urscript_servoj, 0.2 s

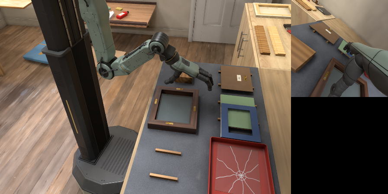R joints 6 -2 135 12 -95 -14, 501 19 88, 3 1 -100, 97 23 3, 115, tips 20 -41 128, 27 152 128, 5 153 129, -16 153 126. Torso joints 714. Base. Camera 691 -870 831, -31 68 -67, 92 38 -4
servoj([0.1045, -0.0347, 2.3493, 0.2148, -1.6655, -0.2408])
rq_move(0)
set_thumb([0.020, -0.041, 0.128])
set_index([0.027, 0.152, 0.128])
set_middle([0.005, 0.153, 0.129])
set_ring([-0.016, 0.153, 0.126])
set_torso([0.714])
set_base([0.000, 0.000, 0.0000])

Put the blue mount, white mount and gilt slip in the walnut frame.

servoj([0.1594, 0.0616, 2.2236, 0.2459, -1.6433, -0.2849])
set_thumb([0.020, -0.039, 0.130])
set_index([0.027, 0.153, 0.129])
set_middle([0.005, 0.150, 0.131])
set_ring([-0.016, 0.151, 0.128])
set_base([0.000, 0.000, -0.0005])
